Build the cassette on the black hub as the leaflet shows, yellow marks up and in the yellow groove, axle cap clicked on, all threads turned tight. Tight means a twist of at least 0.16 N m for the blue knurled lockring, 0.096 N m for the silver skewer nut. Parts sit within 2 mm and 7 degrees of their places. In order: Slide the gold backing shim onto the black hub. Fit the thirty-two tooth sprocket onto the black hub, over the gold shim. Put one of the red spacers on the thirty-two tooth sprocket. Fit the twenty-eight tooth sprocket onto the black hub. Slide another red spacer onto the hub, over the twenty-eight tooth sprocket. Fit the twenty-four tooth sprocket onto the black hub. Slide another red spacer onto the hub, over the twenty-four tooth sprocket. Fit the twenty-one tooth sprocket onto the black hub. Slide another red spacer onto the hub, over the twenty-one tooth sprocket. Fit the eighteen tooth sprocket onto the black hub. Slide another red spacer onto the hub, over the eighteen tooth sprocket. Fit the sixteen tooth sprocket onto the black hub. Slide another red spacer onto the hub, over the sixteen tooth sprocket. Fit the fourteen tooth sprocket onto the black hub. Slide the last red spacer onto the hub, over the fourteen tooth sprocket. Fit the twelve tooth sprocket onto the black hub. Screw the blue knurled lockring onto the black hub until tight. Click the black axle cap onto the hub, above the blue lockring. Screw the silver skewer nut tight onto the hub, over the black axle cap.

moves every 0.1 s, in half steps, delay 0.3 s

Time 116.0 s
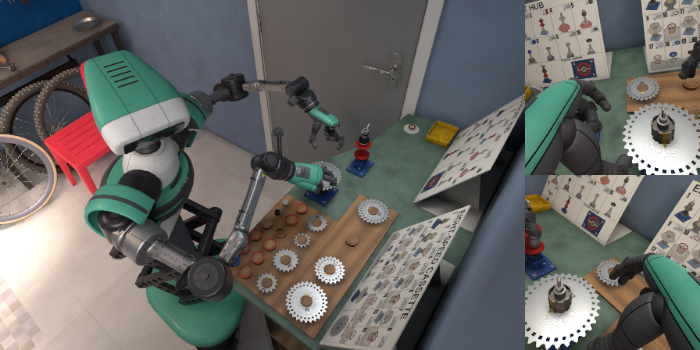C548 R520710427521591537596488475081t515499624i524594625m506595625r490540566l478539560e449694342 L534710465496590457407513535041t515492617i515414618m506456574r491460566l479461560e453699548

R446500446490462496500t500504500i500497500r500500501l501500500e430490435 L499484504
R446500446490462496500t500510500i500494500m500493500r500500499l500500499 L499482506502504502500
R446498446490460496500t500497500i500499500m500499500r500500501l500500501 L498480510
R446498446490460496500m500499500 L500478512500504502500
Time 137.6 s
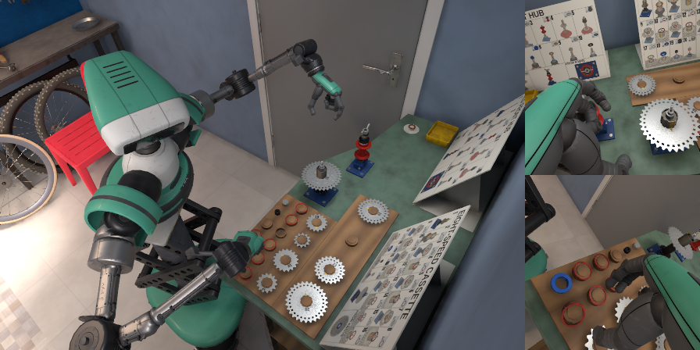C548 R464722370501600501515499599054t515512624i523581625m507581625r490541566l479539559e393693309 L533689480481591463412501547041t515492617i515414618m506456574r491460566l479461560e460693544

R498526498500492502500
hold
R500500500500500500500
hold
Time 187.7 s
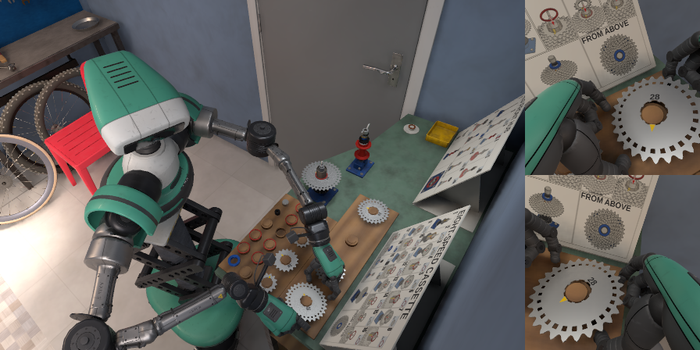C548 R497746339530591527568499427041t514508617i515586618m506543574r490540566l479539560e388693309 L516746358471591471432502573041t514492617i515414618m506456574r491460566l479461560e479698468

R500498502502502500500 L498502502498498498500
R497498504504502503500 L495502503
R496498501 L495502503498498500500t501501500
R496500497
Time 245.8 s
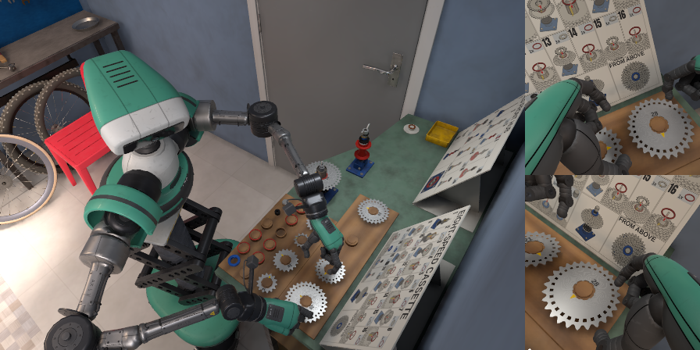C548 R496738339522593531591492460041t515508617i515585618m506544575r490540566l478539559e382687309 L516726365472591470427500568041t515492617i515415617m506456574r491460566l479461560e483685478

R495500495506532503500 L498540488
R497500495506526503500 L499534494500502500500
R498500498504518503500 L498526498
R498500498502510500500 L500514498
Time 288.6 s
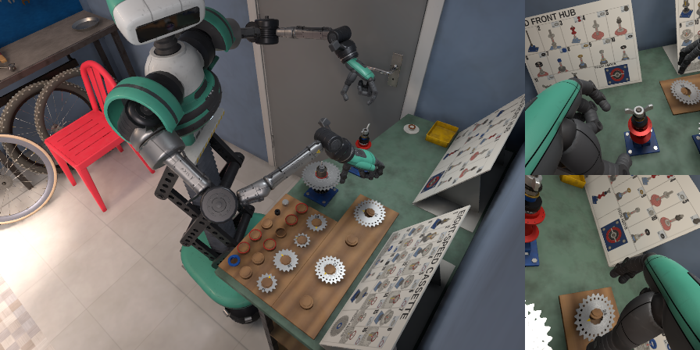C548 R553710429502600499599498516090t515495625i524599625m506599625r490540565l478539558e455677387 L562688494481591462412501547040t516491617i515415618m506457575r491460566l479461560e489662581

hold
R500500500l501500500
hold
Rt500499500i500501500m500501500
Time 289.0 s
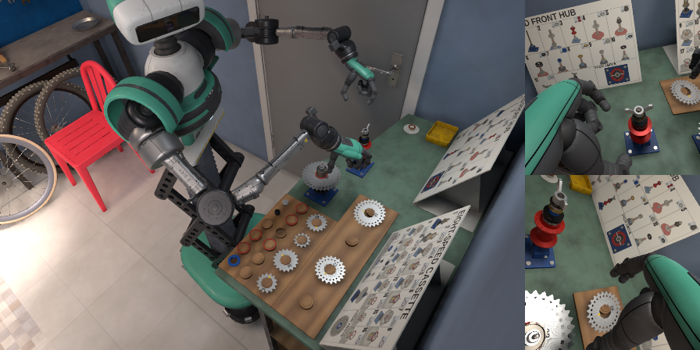C548 R545704435501600499599499516092t515493625i524600625m506600625r490540566l478539560e452678385 L562688494481591462412501547040t516491617i515415618m506457575r491460566l479461560e489662581

R503494496500504500500t500494499i500506499m500506500
R510488491502512498500
R524486480505522497500
R540494466507530495500
R552500456507534495500
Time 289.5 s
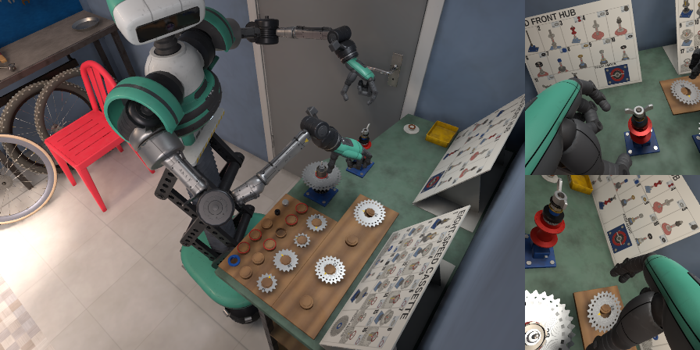C548 R545704435501600499599500515096t515492624i524602625m506602626r490540566l479539560e453678385 L562688494481591462412501547040t516491617i515415618m506457575r491460566l479461560e489662581

R554504454509536495500
R550510458507536495500
R543522463507536495500
R531534471507538495500
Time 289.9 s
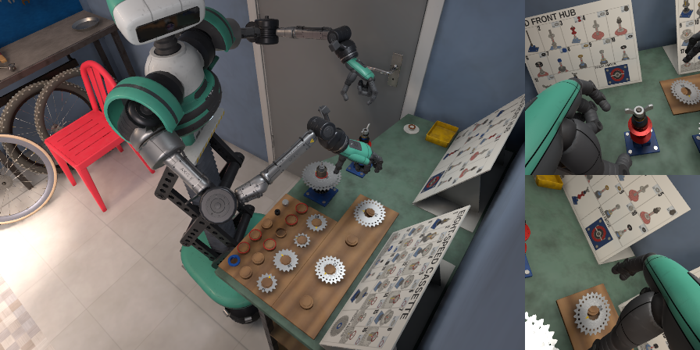C548 R552703428504600503600497496096t515488623i524606624m506606625r490540566l479539560e455677387 L562688494481591462412501547040t516491617i515415618m506457575r491460566l479461560e489662581

R519542481507538495500
R510554489507538495500
R505564497507536493500
R500570498507536493500
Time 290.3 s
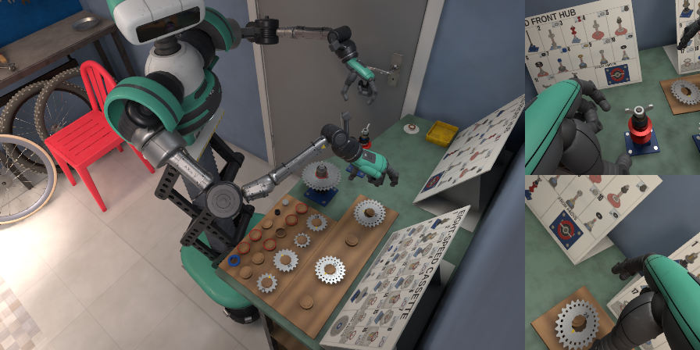C548 R561707421508599507595495470096t515488623i524606624m506606625r490540566l479539560e458678391 L562688494481591462412501547040t516491617i515415618m506457575r491460566l479461560e489662581

R498572500507536495500e493522527
R498572502507536495500e497518528
R498570500507534495500
R498558502507528497500
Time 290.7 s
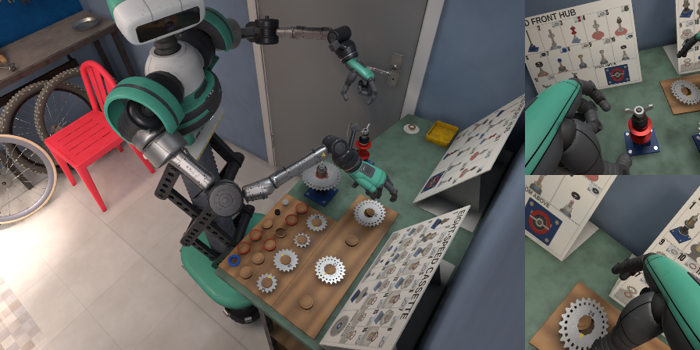C548 R563717419513599510585494448096t515488623i524606624m506606625r490540566l479539560e456683397 L562688494481591462412501547040t516491617i515415618m506457575r491460566l479461560e489662581

R500540500505520497500
R500522500502512498500
R498510500
hold
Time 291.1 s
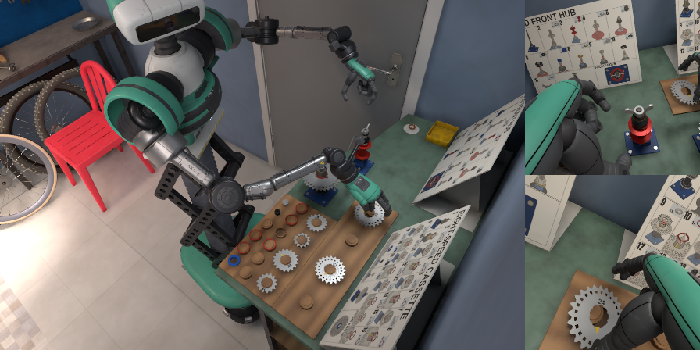C548 R563733419519598511568495427096t515488623i524606624m506606625r490540566l479539560e456687403 L562688494481591462412501547040t516491617i515415618m506457575r491460566l479461560e489662581

hold
hold
hold
hold
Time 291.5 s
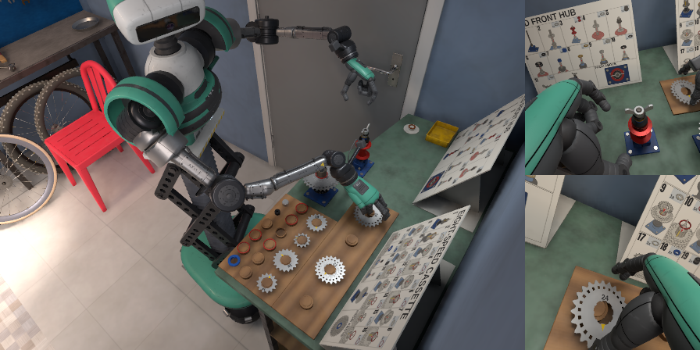C548 R563737419520597511564495423096t515488623i524606624m506606625r490540566l479539560e456688405 L562688494481591462412501547040t516491617i515415618m506457575r491460566l479461560e489662581

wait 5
R502510500498494498500
R502522498496486497500
R502526498496484497500
R502524498496486497500
R502520500498492498500
R500516500
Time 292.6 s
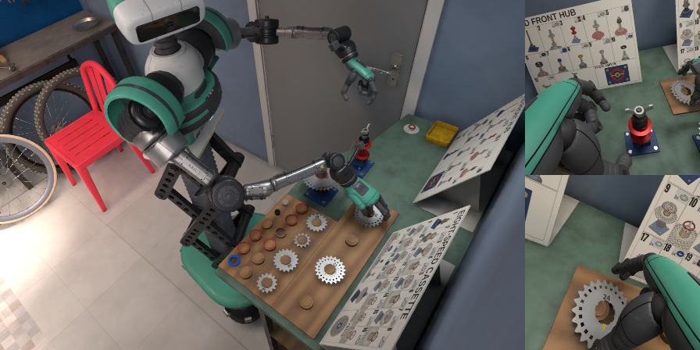C548 R563739419521597511568494427096t515488623i524606624m506606625r490540566l479539560e455688404 L562688494481591462412501547040t516491617i515415618m506457575r491460566l479461560e489662581

R500510500
hold
hold
hold
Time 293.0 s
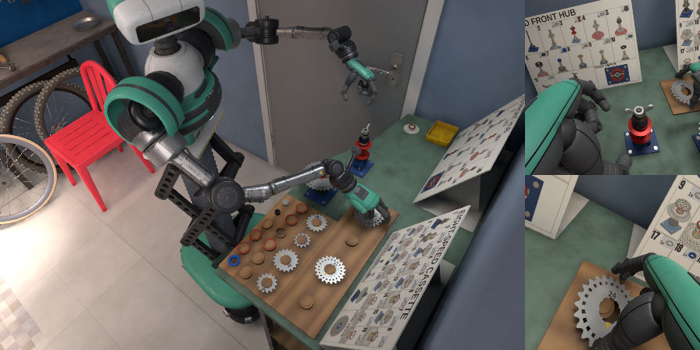C548 R564743419521597511572492431096t515488623i524606624m506606625r490540566l479539560e455689404 L562688494481591462412501547040t516491617i515415618m506457575r491460566l479461560e489662581

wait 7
Rt500505501i500495501m500498500
Ri500494501m500495500
R498498502
Rt500504501m501500500
R500500500t500510502i500497501m500499500r500500498l500500498
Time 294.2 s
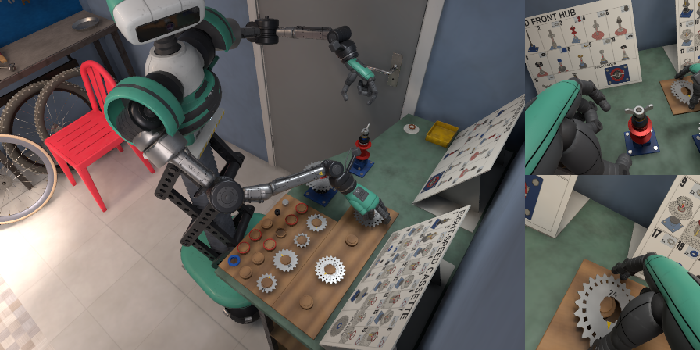C548 R564743419521597511572492431096t515489623i524605625m506606625r490540566l479539560e455689404 L562688494481591462412501547040t516491617i515415618m506457575r491460566l479461560e489662581

Rt500508502r500500497
Ri500496501m500497500l500500497
Ri499495501r500500497
R500498500t501508502m500496501l500500498
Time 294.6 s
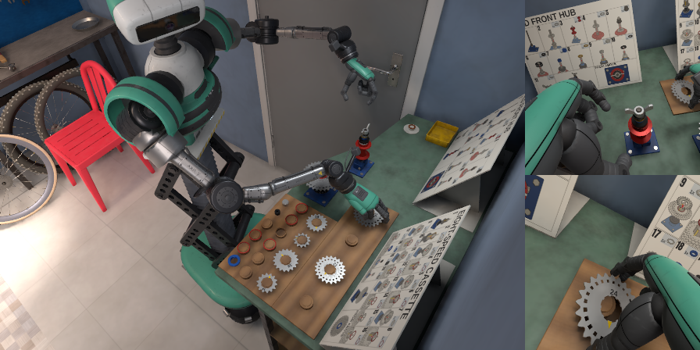C548 R563743419521597511572492431096t515491624i524602625m507604625r490540566l479539560e454689404 L562688494481591462412501547040t516491617i515415618m506457575r491460566l479461560e489662581

R498490500r500501497l500500498
R498480500i500496501l500501498
R500466500500500502500i500495501
R500450500499502504500t500509501r499501498l500501498
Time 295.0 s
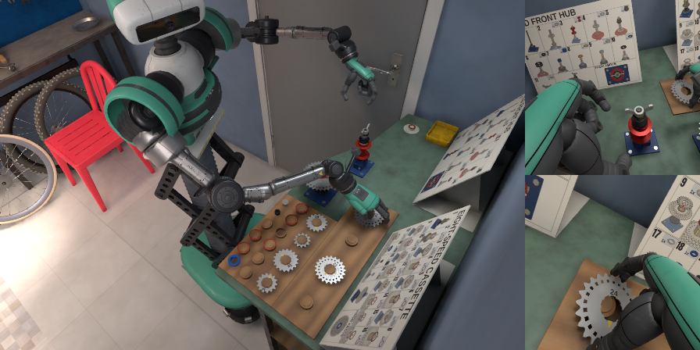C548 R564743419521597511572492431096t515492624i524601625m506604625r490540562l479539556e455689404 L562688494481591462412501547040t516491617i515415618m506457575r491460566l479461560e489662581

R497426504497504506500
R490410509497504508500e514480486
R474404520497504508500e514482486
R458410533494506509500t500507502i499496501m500498500
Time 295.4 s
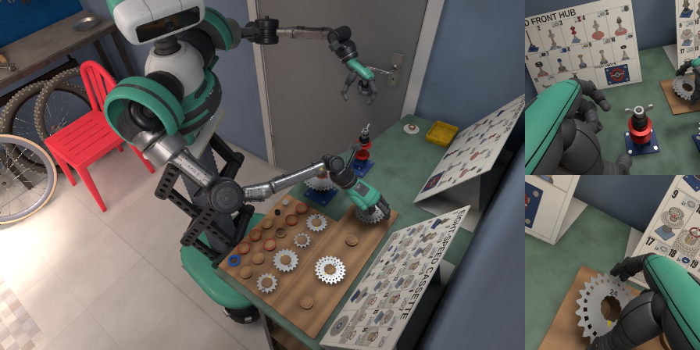C548 R563737419520597510572493431095t515492624i524601625m506604626r490541560l478540554e455688403 L562688494481591462412501547040t516491617i515415618m506457575r491460566l479461560e489662581

R446416544494506509500t500505501r500500501l501500501
R439422549496506510500t500505501i500497501m500499500r500500502l501499502
R432434554496506512500t500506501m500498500
R425448558496506512500r500500502
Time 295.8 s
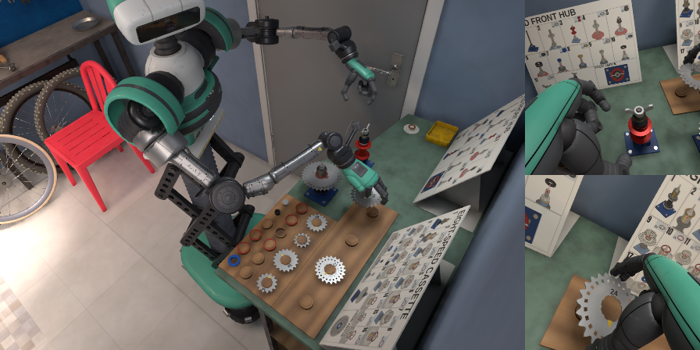C548 R558719423516599507570494429096t515492624i524601625m506604626r490541559l478541553e457685401 L562688494481591462412501547040t516491617i515415618m506457575r491460566l479461560e489662581

R420466564496506512500t500505501l500500501e505504519
R418484563496506510500
R429500561496504510500t500504501i499497501m500498500e512486498
R443518551496504510500m500499500r500500501l500500501e538436458
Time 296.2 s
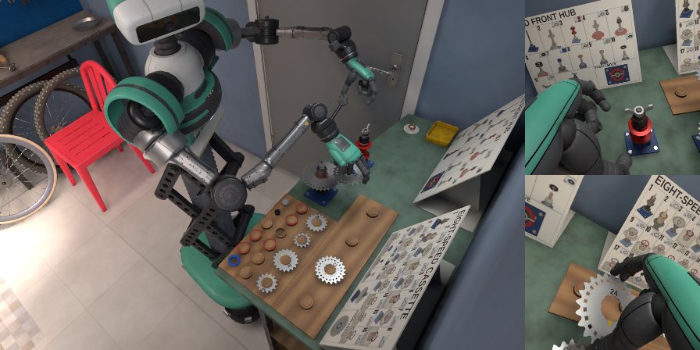C548 R545705433510599504567496426096t515492624i524602625m506604625r490541561l479540555e458686403 L562688494481591462412501547040t516491617i515415618m506457575r491460566l479461560e489662581

R461534528496504510500e536432453
R476546510499504508500r500499501e514470480
R489548504499504506500m500498501e498502502
R497540504499502504500t500506502i500496501l501500500
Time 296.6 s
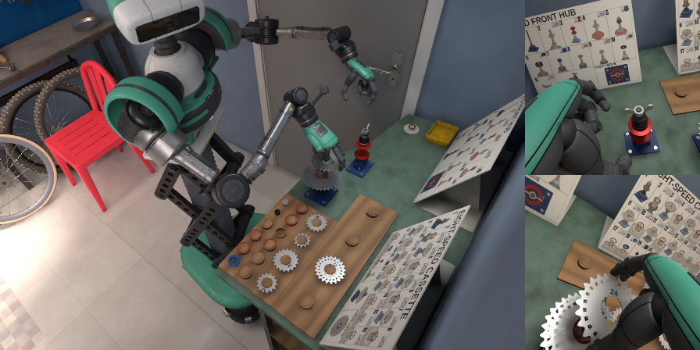C548 R530704446505600501565498424096t515492624i524602625m506604625r490541562l478540556e461681401 L562688494481591462412501547040t516491617i515415618m506457575r491460566l479461560e489662581

R500524502r500500499
R500508500500500502500t500508502i500495501m500497500l501500499
Rt500509501m500496500r500501498l500500498
R500498500r500501498
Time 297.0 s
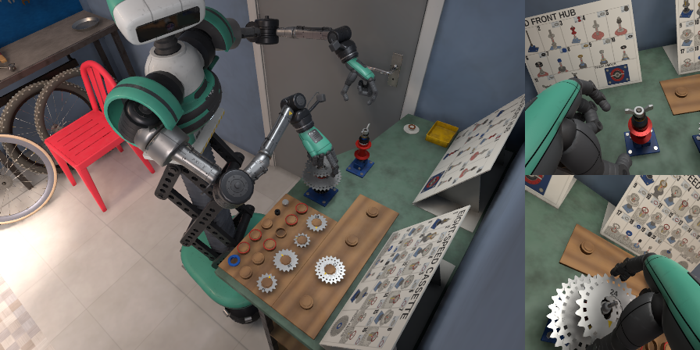C548 R527713447501600499563499422096t515492624i524602625m506604626r490540563l478540557e462678399 L562688494481591462412501547040t516491617i515415618m506457575r491460566l479461560e489662581

R500500500r500501498l500501498
R504504501502500500500r500501498
R508508501t500507502m501497501
Rt500506502i499497501m501498501
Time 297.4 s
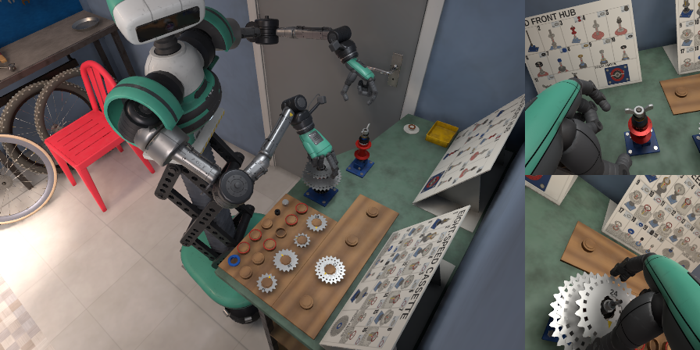C548 R527714447500600499563499422095t515492624i524601625m506604625r490541561l479540555e462679399 L562688494481591462412501547040t516491617i515415618m506457575r491460566l479461560e489662581

Rt500505501m500498500r500500501l500499501
Rt500508502i499496501m500497500
Ri500495501
Rt500509502r500500499l501500499
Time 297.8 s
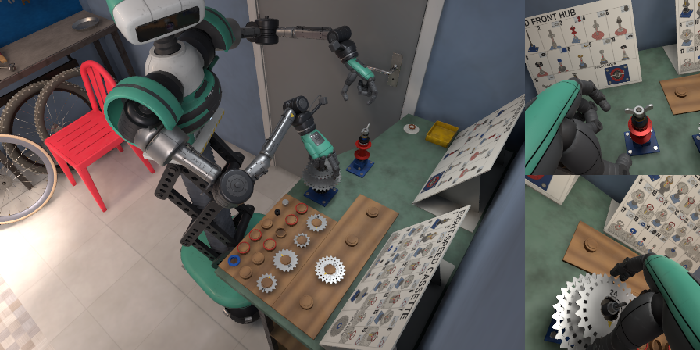C548 R528715448499600500563500422096t515492624i524601625m507604626r490542559l478541554e462679400 L562688494481591462412501547040t516491617i515415618m506457575r491460566l479461560e489662581

R500500502500502500500l501501499
R502500502500504502500t500496499i500502500r500499503l500499503
Ri500503499
R500502500l500499503
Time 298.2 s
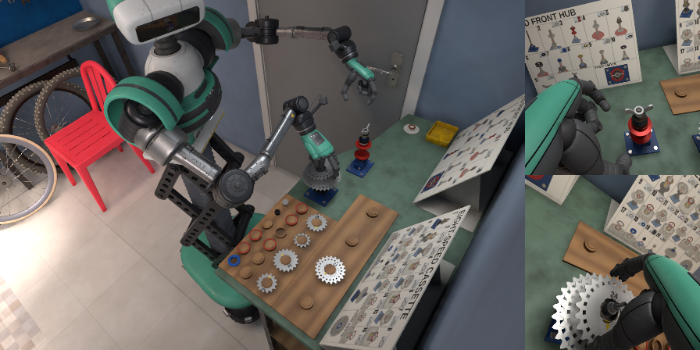C548 R528715448500600500563500422088t515497625i524598626m507602626r490542560l478540554e462679400 L562688494481591462412501547040t516491617i515415618m506457575r491460566l479461560e489662581

Rr500500502l501500502
Rr500500502
R500500500r500500502l500500502
R500502500r500500502
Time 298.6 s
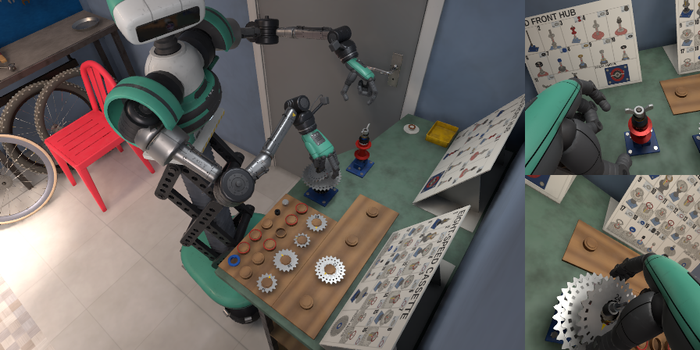C548 R528715448499600500561501421092t515494625i524600625m507601626r490541563l478539557e462679401 L562688494481591462412501547040t516491617i515415618m506457575r491460566l479461560e489662581

Rl500500501
R500502500r500499501
hold
hold
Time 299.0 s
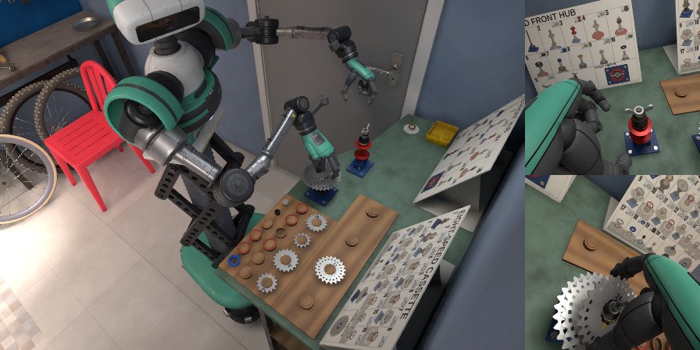C548 R528716448499600500561501421093t515493624i524600625m507601626r490541565l478539559e462679401 L562688494481591462412501547040t516491617i515415618m506457575r491460566l479461560e489662581

hold
Rt500495499i500506499m500505500
hold
hold
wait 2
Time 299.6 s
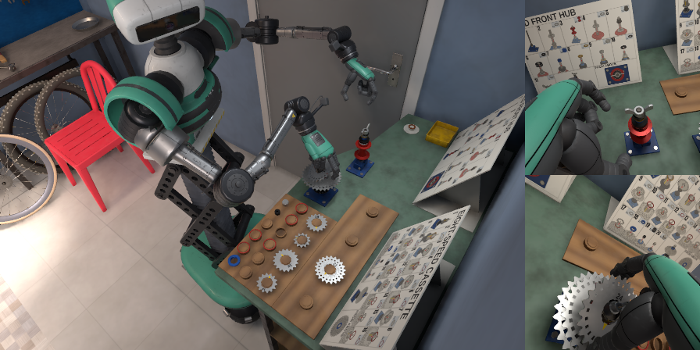C548 R528716448499600500561501421095t515492624i524602625m507602626r490540566l479539560e462679401 L562688494481591462412501547040t516491617i515415618m506457575r491460566l479461560e489662581

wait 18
R500484500
R498468500
R500454500e513480494
R500450500e523460486
R500456500e525450482
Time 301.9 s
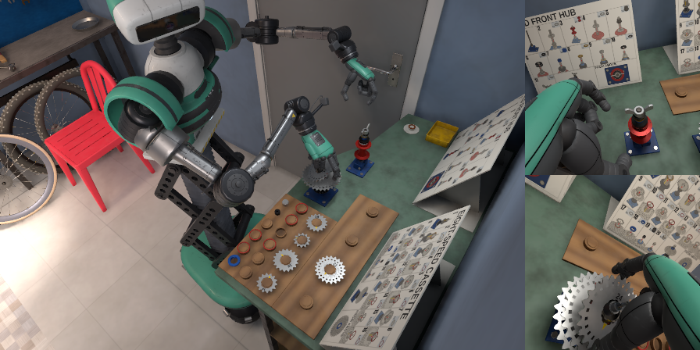C548 R528715448499600500561501421096t515488623i524606624m507606626r490540566l479539560e462679401 L562688494481591462412501547040t516491617i515415618m506457575r491460566l479461560e489662581

R500468498e519458485
R498484498e510476491
hold
hold
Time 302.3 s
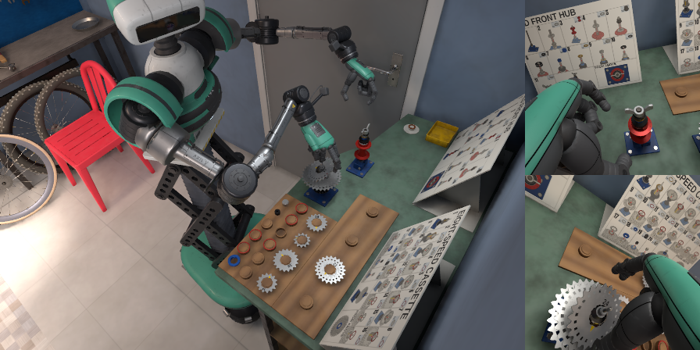C548 R528706448499600500561500421096t515488623i524606624m507606626r490540566l479539560e466672399 L562688494481591462412501547040t516491617i515415618m506457575r491460566l479461560e489662581

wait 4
Ri499500500m499498500
Ri497500500m498477497
Ri494500500m498454483
Ri493499500m500446460
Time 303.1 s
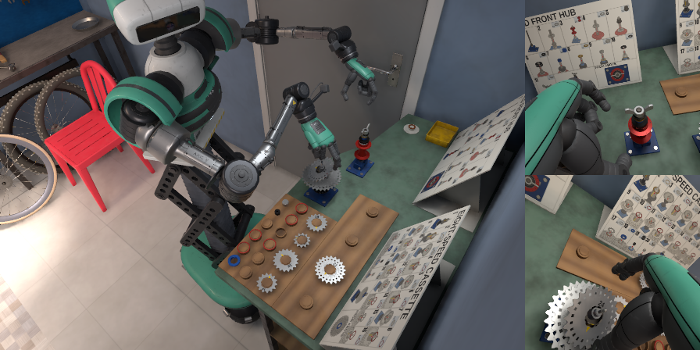C548 R528704448499600500561501421096t515488623i524606624m507606626r490540566l479539560e467669398 L562688494481591462412501547040t516491617i515415618m506457575r491460566l479461560e489662581

Rm501462454
Ri497500500m502484467
hold
hold
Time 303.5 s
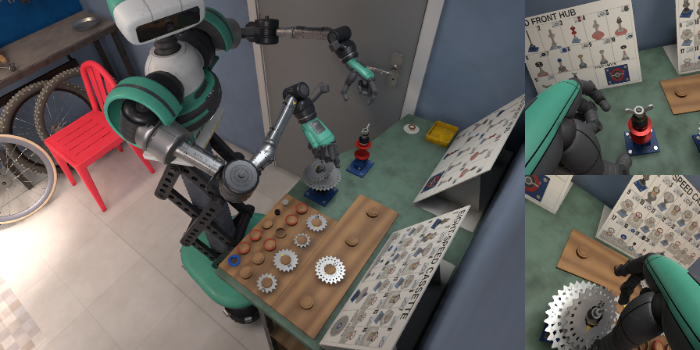C548 R528704448499600500561501421075t515488623i517606624m505552598r490540566l479539560e467669398 L562688494481591462412501547040t516491617i515415618m506457575r491460566l479461560e489662581

Rm500500499
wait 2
R498500500500492500500t500506501i500498500
R494502501500484500500t500509501i500493501
R492504499500474500500t500508501i500488501
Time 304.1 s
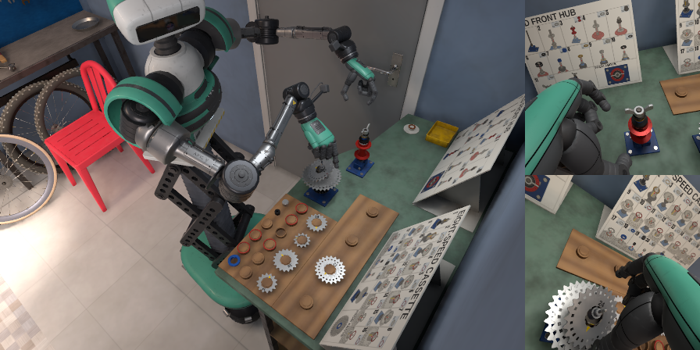C548 R528704448499600500561501421071t515488623i515604624m506544575r490540566l479539560e467669398 L562688494481591462412501547040t516491617i515415618m506457575r491460566l479461560e489662581

R490506498500468498500t500506500
R488506498500464498500t500506500
R488504500500464500500t500512501i500498501m500500499r500500499l500500499
R490504498502464500500t500502500i500501500r500501500l501500500
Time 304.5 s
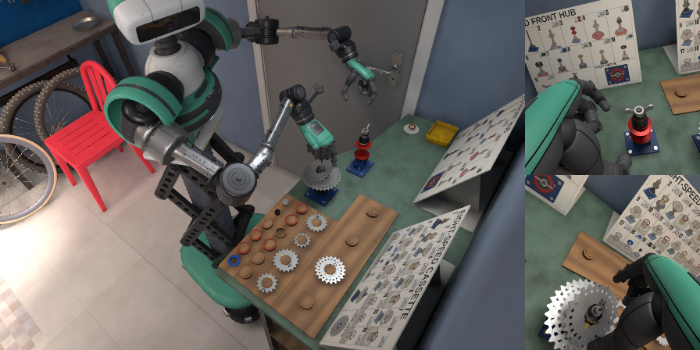C548 R527704448499600500569501428058t515496624i515595627m506544575r490540566l479539560e466669395 L562688494481591462412501547040t516491617i515415618m506457575r491460566l479461560e489662581

R494502499502464500500
R496502499500462500500r500500501l500500501e481486466
R498500500500464500500
R500498498500466498500m500500501
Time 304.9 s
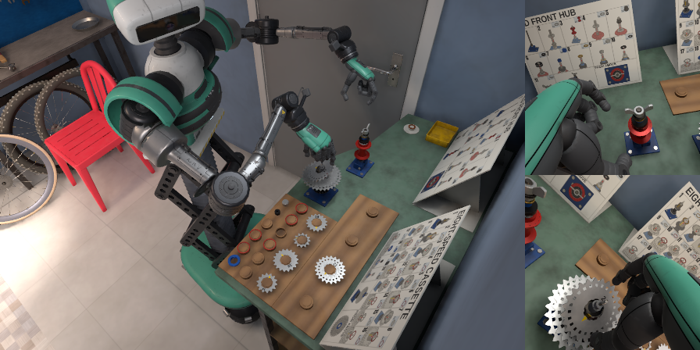C548 R525706447499600500587500451048t515504625i515591626m506544574r490540566l479539559e462668388 L562688494481591462412501547040t516491617i515415618m506457575r491460566l479461560e489662581

R500500500502468498500
R500500500502474500500
R500500500500482500500
R500498500
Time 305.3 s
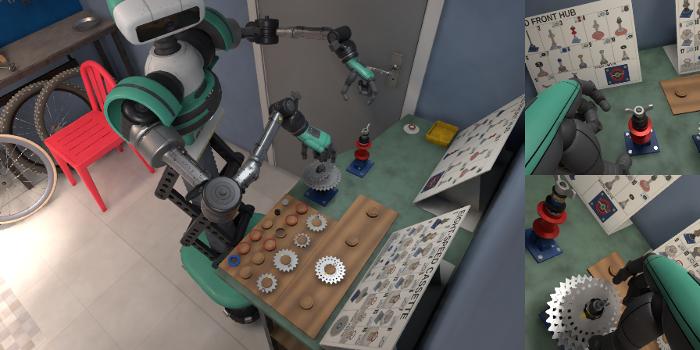C548 R525706447500600499597500474051t515502624i515592626m506544574r490540567l478539560e458666381 L562688494481591462412501547040t516491617i515415618m506457575r491460566l479461560e489662581

hold
hold
R490510498501500494500
R483520495500498490500
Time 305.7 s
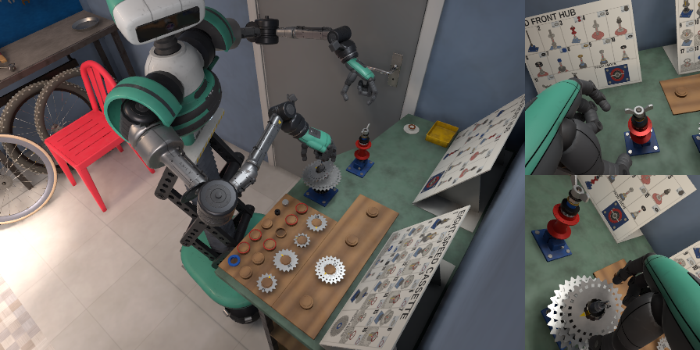C548 R525706447500600500599500485051t515502624i515592626m506544575r490540567l478539560e456665379 L562688494481591462412501547040t516491617i515415618m506457575r491460566l479461560e489662581

R483522495500498490500
R490514496499500494500
R496510501
R500510500
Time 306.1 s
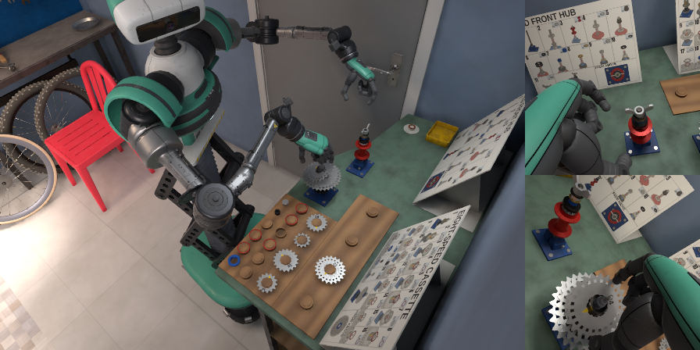C548 R523708447504600500599496486051t515502624i515592626m506544575r490540567l478539560e454667377 L562688494481591462412501547040t516491617i515415618m506457575r491460566l479461560e489662581

R502510500
R500508500
R498508500
R498508500
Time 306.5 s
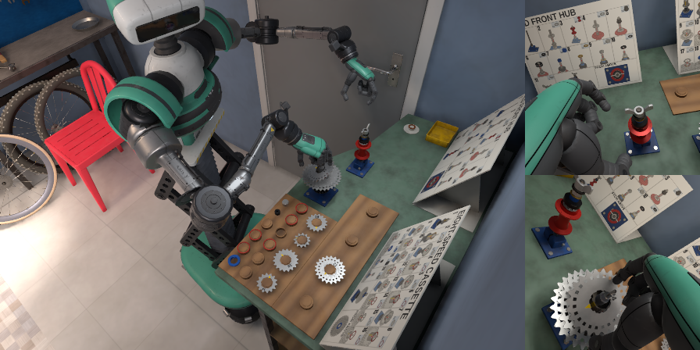C548 R522711447506600499599494486051t515502624i515592626m506544575r490540567l478539560e452668377 L562688494481591462412501547040t516491617i515415618m506457575r491460566l479461560e489662581

R500508500
R500508500
R500508500
R500508500
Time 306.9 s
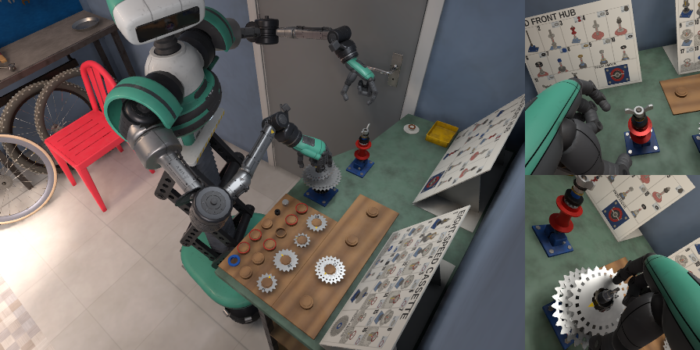C548 R522712447506600499599494486051t515502624i515592626m506544575r490540567l478539560e451669377 L562688494481591462412501547040t516491617i515415618m506457575r491460566l479461560e489662581

R502506500
hold
R502502498
R504500499
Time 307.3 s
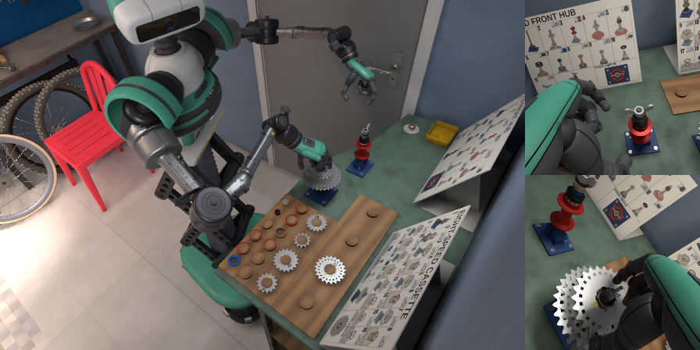C548 R522714447506600499599494486051t515502624i515592626m506544575r490540567l478539560e451669377 L562688494481591462412501547040t516491617i515415618m506457575r491460566l479461560e489662581

R504500499
R504498501
R504498501
R504498499
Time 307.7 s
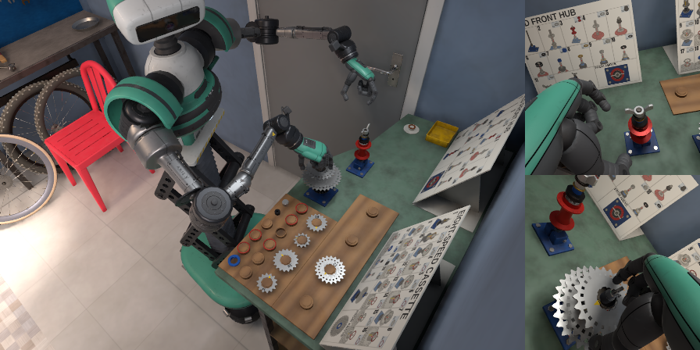C548 R523715447506600499599494486051t515502624i515592626m506544575r490540567l478539560e451670377 L562688494481591462412501547040t516491617i515415618m506457575r491460566l479461560e489662581

hold
hold
R500500500
hold
